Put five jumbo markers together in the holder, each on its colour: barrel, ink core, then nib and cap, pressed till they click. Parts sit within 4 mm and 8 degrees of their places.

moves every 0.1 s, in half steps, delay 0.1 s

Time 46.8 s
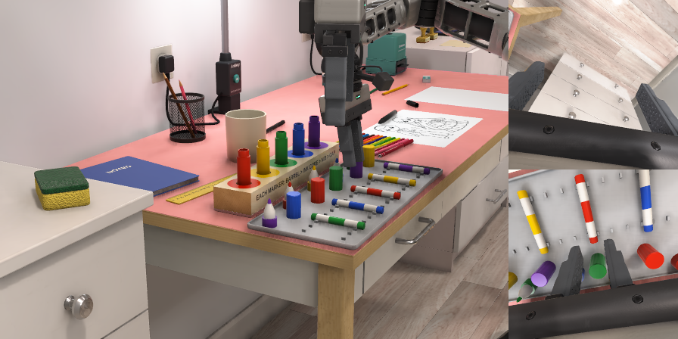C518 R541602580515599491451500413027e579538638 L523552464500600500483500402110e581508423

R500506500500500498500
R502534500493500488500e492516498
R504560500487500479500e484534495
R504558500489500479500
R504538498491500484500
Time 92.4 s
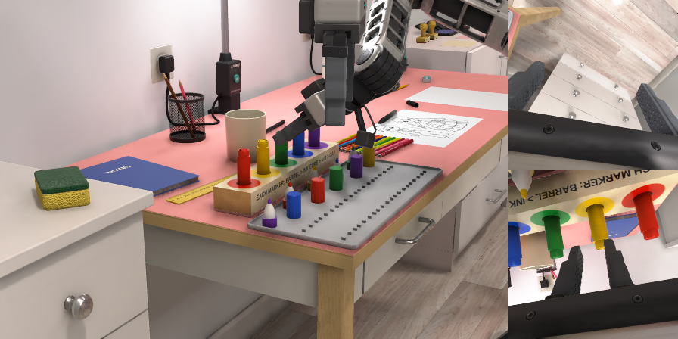C518 R509590577433564538451500413026e567527618 L523552464500600500483500402110e581508423

R523522513480502467503
R525524515482500467500
R525524515482500469500
R525522515482500469500
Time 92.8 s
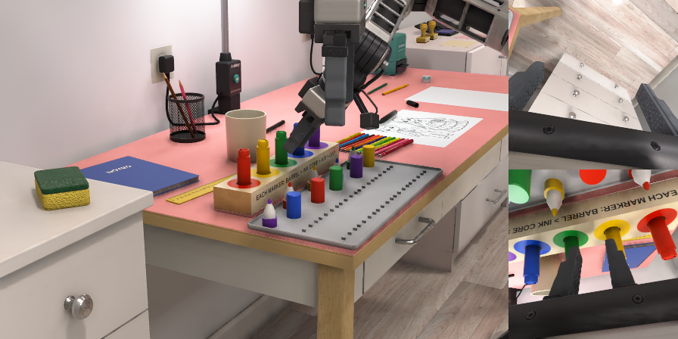C518 R514595580451582528451500413029e571529625 L523552464500600500483500402110e581508423

R525522513482500467500
R525522513482500467500e513512521
R525520511480500469500
R521514511484500473500
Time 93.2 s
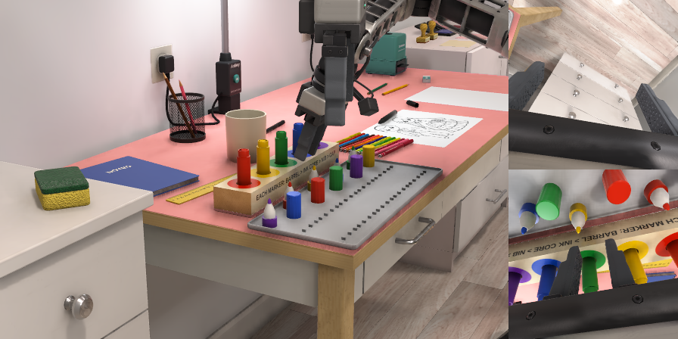C518 R519600583472595516451500413029e575532631 L523552464500600500483500402110e581508423

R517512509489500479500
R508508506493500488500
hold
R500500500
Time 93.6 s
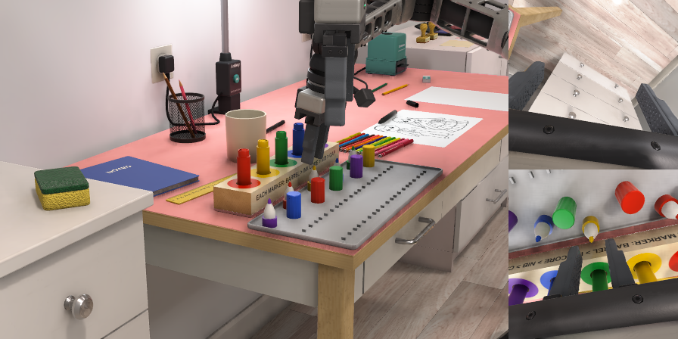C518 R522602584484598509451500413029e576535634 L523552464500600500483500402110e581508423

hold
R500504500500500498500
R502524498493500488500
R506546498487500479500
R506548498489500479500
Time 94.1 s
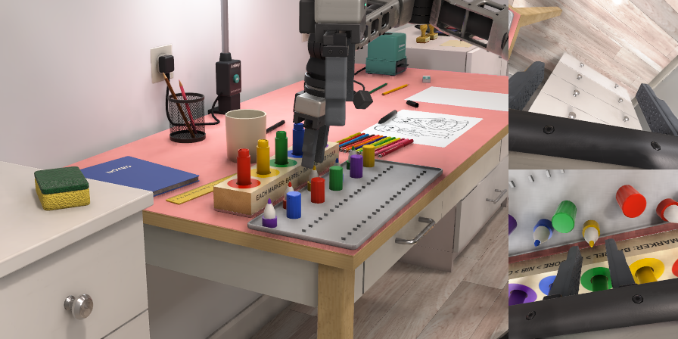C518 R523605584490599505451500413029e575536634 L523552464500600500483500402110e581508423

R504536498491500484500
R502518498496500492500
hold
hold
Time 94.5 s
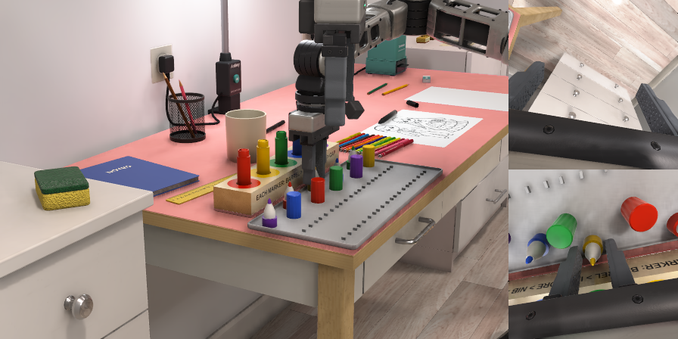C518 R523611583500600500451500413029e573542634 L523552464500600500483500402110e581508423

R500500500500500500480
hold
hold
R500502500
hold
R500502500500500500493
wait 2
R500478500
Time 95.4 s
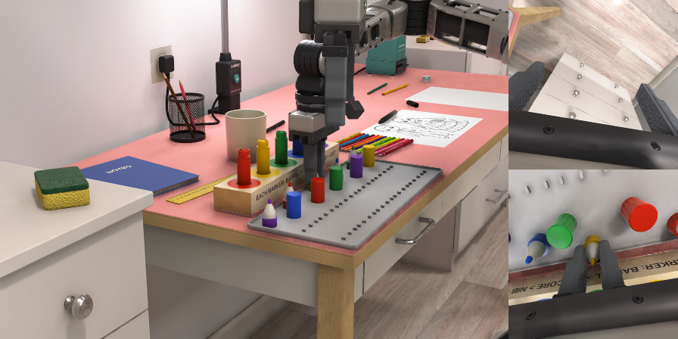C518 R523611583500600500451500413016e573542633 L523552464500600500483500402110e581508423

R498454500
R488428497
R474418493e493462478
R453420487
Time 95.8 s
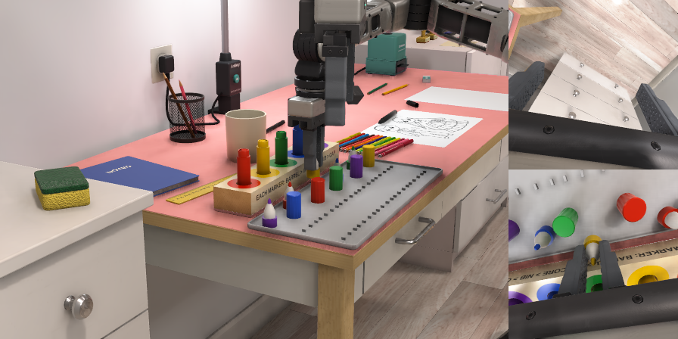C518 R523605583500600500451500413016e574538633 L523552464500600500483500402110e581508423

R439428481
R433434480
R433440482
R439462489
